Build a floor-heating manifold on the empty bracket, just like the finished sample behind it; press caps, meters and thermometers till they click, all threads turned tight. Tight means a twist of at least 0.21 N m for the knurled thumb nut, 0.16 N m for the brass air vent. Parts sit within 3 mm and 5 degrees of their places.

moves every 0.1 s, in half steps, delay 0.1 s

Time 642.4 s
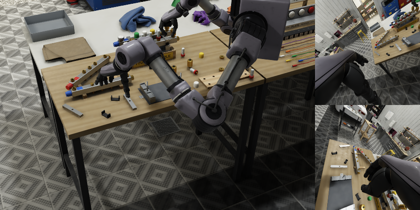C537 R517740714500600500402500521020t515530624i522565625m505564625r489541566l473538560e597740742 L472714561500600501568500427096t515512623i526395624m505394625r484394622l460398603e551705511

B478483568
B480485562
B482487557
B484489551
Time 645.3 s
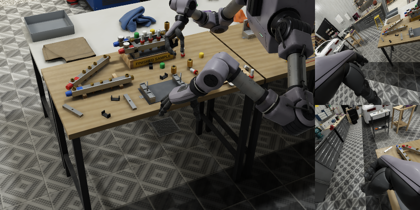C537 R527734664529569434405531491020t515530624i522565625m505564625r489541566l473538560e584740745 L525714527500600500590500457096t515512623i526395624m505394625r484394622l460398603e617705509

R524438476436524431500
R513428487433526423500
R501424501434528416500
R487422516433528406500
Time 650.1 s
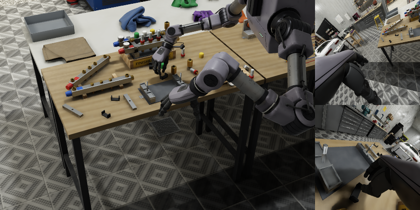C537 R509815746496600495435494424020t515530624i522565625m505564625r489541566l473538560e597736755 L525714527500600500590500457096t515512623i526395624m505394625r484394622l460398603e617705509

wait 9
R501500501
hold
hold
hold
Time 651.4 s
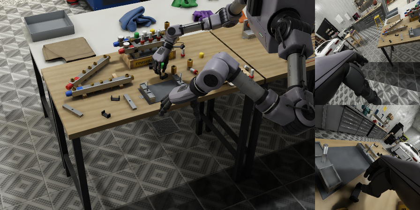C537 R509815746496600495435494424020t515530624i522565625m505564625r489541566l473538560e598736755 L525714527500600500590500457096t515512623i526395624m505394625r484394622l460398603e617705509

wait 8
R500504500
R499510499t500501500m500498500
R499520499t500503500i500497500m500497500
R499528499
R500528500t500501500i500501500m500499500
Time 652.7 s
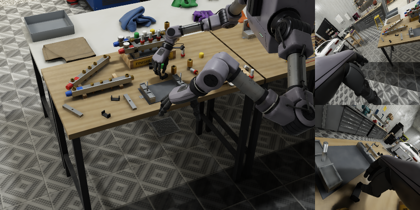C537 R509817746496600495435494424018t515531624i522564625m505562625r489541566l473538560e597737753 L525714527500600500590500457096t515512623i526395624m505394625r484394622l460398603e617705509

R500522500t500505499i500499500m500497499r500500499l500500499
R500514500t500501500i500500501m500498500r500499500
R500508500t500503500i500496500m500495500
Rt500503500i500495500m500496500
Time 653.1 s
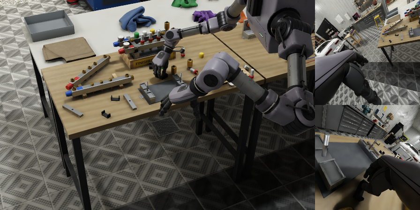C537 R509822746496600495435494424012t515535624i522563625m505560625r489540566l473538559e595739750 L525714527500600500590500457096t515512623i526395624m505394625r484394622l460398603e617705509

Ri499494500m500495500l500500501
Rt500503500i500495500m500495500
Rt500503500i499495500m500495500
Rt500498501i499494500m500499500
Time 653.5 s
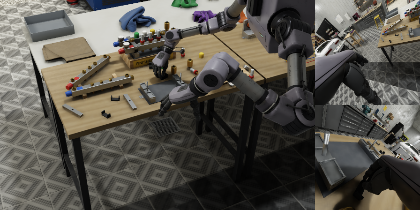C537 R509823746496600495435494424004t515537624i521557626m505554626r489540566l473538560e594740750 L525714527500600500590500457096t515512623i526395624m505394625r484394622l460398603e617705509

Rt500504499i500498499m500498499l500500499
Rt501511496i500496497m500495497r500501498l500500497
R500502500t502518493i500494497m500493496r500500497
Ri499493497m500492496r500500497l500500497
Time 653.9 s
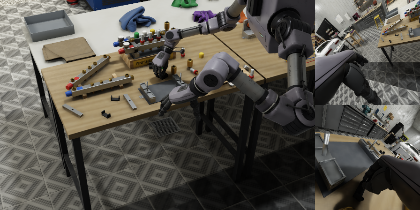C537 R509823746496600495435494424002t515537624i521555625m505553625r489540566l473538559e594740750 L525714527500600500590500457096t515512623i526395624m505394625r484394622l460398603e617705509

R500496500i499491497r500500497l500500498
R501490499500498500500r500500497l500500498
R506476494501492501500r500500497l500500498
R513462487501486501500r500500497l500500498
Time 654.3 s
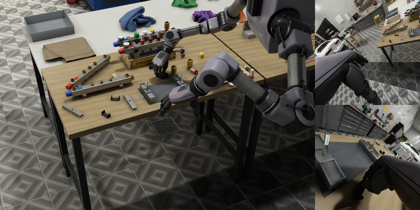C537 R509822746496600495435494424000t515539624i521555625m505552625r489540561l473538555e595739751 L525714527500600500590500457096t515512623i526395624m505394625r484394622l460398603e617705509

R528448474504472501500
R541442461507458501500r500501497l500501498
R548440451509446503500
R552440447509442503500
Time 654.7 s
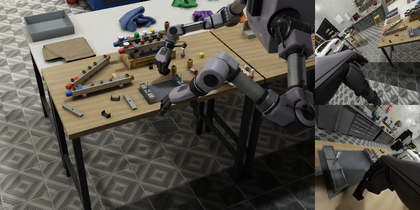C537 R514812741495600498451496413000t515539624i521555625m505552625r488540558l473538553e601735757 L525714527500600500590500457096t515512623i526395624m505394625r484394622l460398603e617705509

R555442447507440504500r500501499l500501499
R556446449507440504500
R555454447506440506500
R555466447506442506500
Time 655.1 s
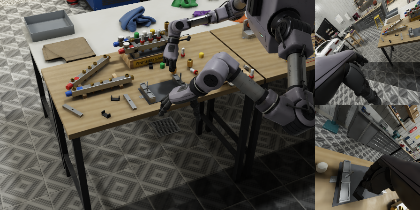C537 R526800730491600502492501400000t515539624i521555625m505552625r488542556l472539552e606729763 L525714527500600500590500457096t515512623i526395624m505394625r484394622l460398603e617705509

R555484447504442507500
R555498447504442507500
R549514453504446507500
R542526460501454507500
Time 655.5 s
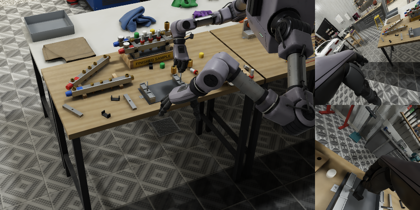C537 R537795719485599501533506406000t515539624i521555625m505552625r488542556l472540551e610733760 L525714527500600500590500457096t515512623i526395624m505394625r484394622l460398603e617705509

R529542473501468504500
R514552486501482501500
R504554493
R501550499
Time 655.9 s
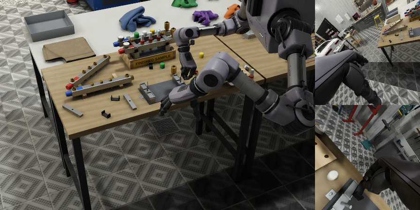C537 R543803713481598498555509417000t515539624i521555625m505552625r488542556l472540551e614743747 L525714527500600500590500457096t515512623i526395624m505394625r484394622l460398603e617705509

R503536500
R500518500
R499508501
hold
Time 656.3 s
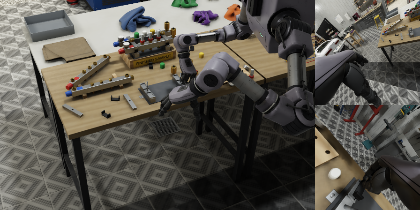C537 R544811712481598498556509417000t515539624i521555625m505552625r488542556l472540551e614747741 L525714527500600500590500457096t515512623i526395624m505394625r484394622l460398603e617705509

hold
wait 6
R499502499
R499506499499500501500
R499510499497500503500
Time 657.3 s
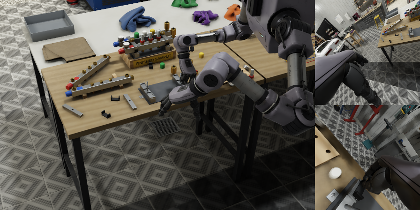C537 R543812712481598498555509417000t515539624i521555625m505552625r488542556l472540551e614747740 L525714527500600500590500457096t515512623i526395624m505394625r484394622l460398603e617705509

R500512500
R501512499
R504506499
R504502499499500496500t500515494r500501500l500501499
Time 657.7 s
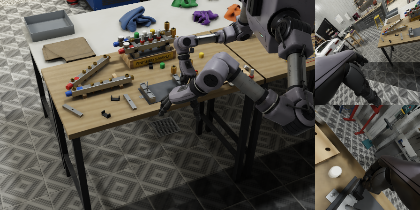C537 R543814712480598497555509417000t515539624i521555625m505552625r488542556l472540551e614748739 L525714527500600500590500457096t515512623i526395624m505394625r484394622l460398603e617705509

R500502500496500484500
R493502501493500473500
R490504502490500468500
R490504502493500470500
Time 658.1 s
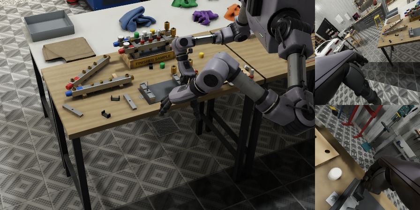C537 R544814712487599495556503417000t515538624i521554625m505552625r488543556l472540551e610748738 L525714527500600500590500457096t515512623i526395624m505394625r484394622l460398603e617705509

R494506500497500483500
R497508500
R500510500
R500514500500500500500
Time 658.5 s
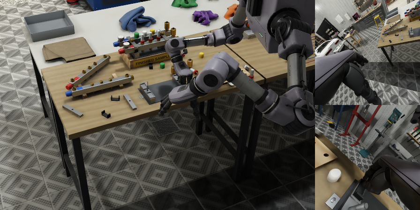C537 R543815712503599491555490417000t515538624i521554625m505552625r488543556l472540551e601750735 L525714527500600500590500457096t515512623i526395624m505394625r484394622l460398603e617705509

R500500500
Rt502515495
hold
hold
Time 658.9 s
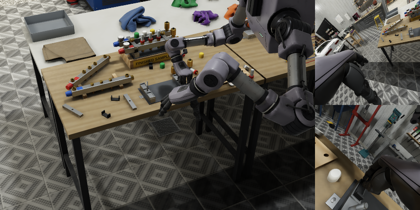C537 R543815712504599491555490417000t515539623i521555625m505552625r488543556l472540551e601750735 L525714527500600500590500457096t515512623i526395624m505394625r484394622l460398603e617705509

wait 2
R500502500t501510496i500495498m500495497
Rt500502499i500499499m500499499
Rt500499500i500501500m500501500
hold
Rt500499500i500501500m500501500
Rt500499500i500501500m500501500
R500498500t500496500i500504500m500504500
R500492500t500493500i500505500m500507500r500499504l500499503
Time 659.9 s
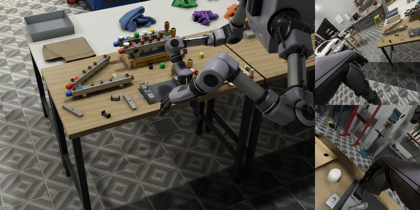C537 R542815712503600491555490417004t515537624i521557625m505554625r488543556l472540551e601750735 L525714527500600500590500457096t515512623i526395624m505394625r484394622l460398603e617705509

R500476500r500498506l501497505
R500460500t500498501r500498507l501498506
R500448500t500501501r500499505l500499505
R501446501r500499504l500500504
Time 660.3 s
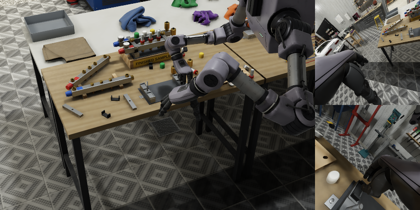C537 R542811712503600491555491417016t515531624i522562625m505561625r489541562l473538555e602748738 L525714527500600500590500457096t515512623i526395624m505394625r484394622l460398603e617705509

R500460500
R500478500
R501490499
hold
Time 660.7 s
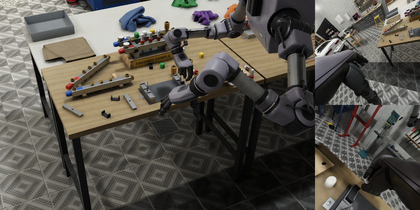C537 R542802712503600491555491417015t515532625i522562625m505561625r489540566l473538559e603745743 L525714527500600500590500457096t515512623i526395624m505394625r484394622l460398603e617705509

hold
hold
B503500505
B512502518
B524504536
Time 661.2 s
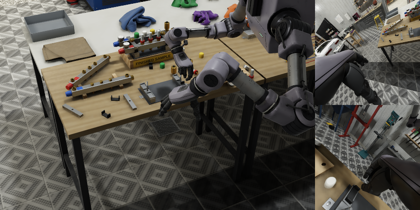C537 R543802712503600491555490417014t515532625i522562625m505561625r489540566l473538559e602745744 L525714527500600500590500457096t515512623i526395624m505394625r484394622l460398603e617705509

B535506552
B541507561
B541506561
B536506555
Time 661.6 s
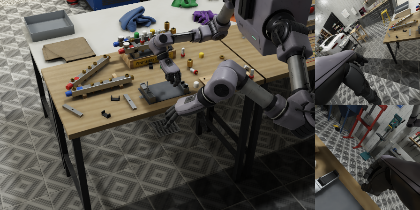C537 R522802695505600491566490426014t515532625i522562625m505561625r489540566l473538559e577745735 L530714509500600500595500470096t515512623i526395624m505394625r484394622l460398603e623705505

B527504542
B514502523
hold
hold
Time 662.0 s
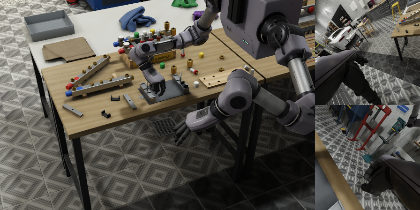C537 R504802677506599492575490435014t515532625i522562625m505561625r489540566l473538559e555745724 L536713494500600500598500482096t515512623i526395624m505394625r484394622l460398603e630705501

hold
hold
hold
hold
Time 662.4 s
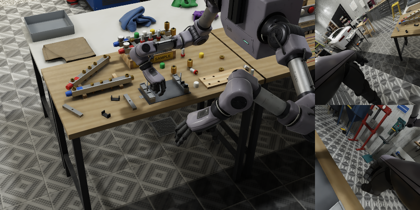C537 R505802678506599492575490434014t515532625i522562625m505561625r489540566l473538559e555745724 L537714495500600500598500482096t515512623i526395624m505394625r484394622l460398603e630705501

R496500501500506500500t500497500i500503500m500503500
R489502503500512500500
R475506509500526500500
R463508512500540500500
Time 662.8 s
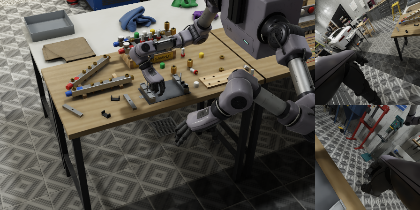C537 R504802678505599492571490430019t515530625i522564625m505564625r489540566l473538559e555744725 L537714495500600500598500482096t515512623i526395624m505394625r484394622l460398603e630705501

R453508516501552501500
R448510516501558501500
R445510516500560500500
R446510517500560500500
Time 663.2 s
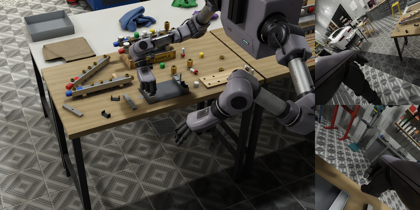C537 R493804681502600491540491409020t515529625i522565625m505564625r489540566l473538559e553740732 L537714495500600500598500482096t515512623i526395624m505394625r484394622l460398603e630705501

R446510517501560501500
R444512517501562501500
R445512516500562503500
R445510516500562503500
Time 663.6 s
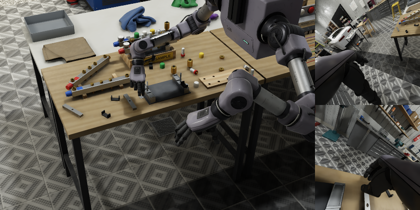C537 R482806685499600492497492400020t515529625i522565625m505564625r489540566l473538559e553736736 L537714495500600500598500482096t515512623i526395624m505394625r484394622l460398603e630705501

R448510516500560500500
R445510516500560500500
R445512516501560501500
R445512516501560501500
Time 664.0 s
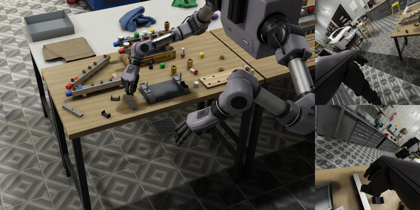C537 R470809689496600493455492411020t515529625i522565625m505564625r489540566l473538559e555737735 L537714495500600500598500482096t515512623i526395624m505394625r484394622l460398603e630705501

R444510515501562501500
R444510515501562501500
R446512515501560501500
R445510513501560501500
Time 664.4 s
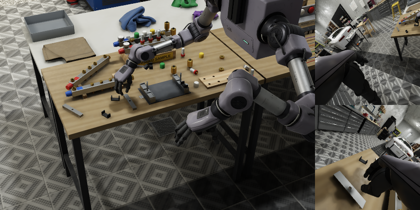C537 R459811692495600496421493439020t515529625i522565625m505564625r489540566l473538559e556743728 L537714495500600500598500482096t515512623i526395624m505394625r484394622l460398603e630705501

R444510515501562501500
R445510513501560501500
R451512513501554501500
R456510510501546501500
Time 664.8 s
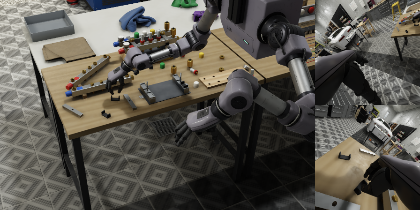C537 R447813696494600498403494477020t515529625i522565625m505564625r489540566l473538559e553749716 L537714495500600500598500482096t515512623i526395624m505394625r484394622l460398603e630705501

R472508506503532500500
R484506502501518499500
R493504501500508500500
hold
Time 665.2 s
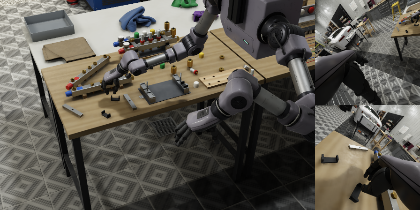C537 R442815697494600500400494497020t515529625i522565625m505564625r489540566l473538559e548750708 L537714495500600500598500482096t515512623i526395624m505394625r484394622l460398603e630705501

R500500500
hold
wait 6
R500504500
R501510501501502501500t500503500i500498500m500498500
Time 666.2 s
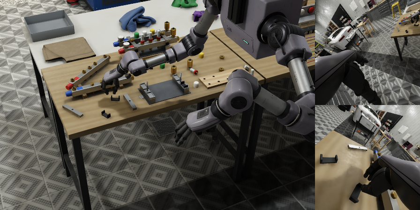C537 R442815697494600500400494498020t515529625i522565625m505564625r489540566l473538559e548750708 L537714495500600500598500482096t515512623i526395624m505394625r484394622l460398603e630705501

R501520501i500499500m500499500
R503528500t500509498i500496499m500497499r500500499l500500499
R500528500t500502500i500498500m500498500r500500501l500499500
R500522500t500504498i500497499m500498499r500500499
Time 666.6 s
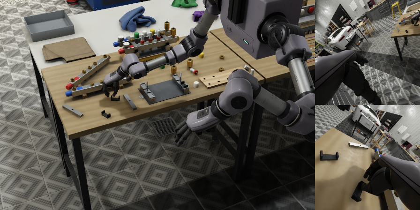C537 R442820697493600500400493498012t515535624i522562625m505562625r489540565l473538559e548751706 L537714495500600500598500482096t515512623i526395624m505394625r484394622l460398603e630705501

R500514500t500498500i500500501m500500501r500500501l500500501
R500510500t500502500i500497500m500497500
Rt500501501i500496500m500496500
Rt500502501i499494500m500495500
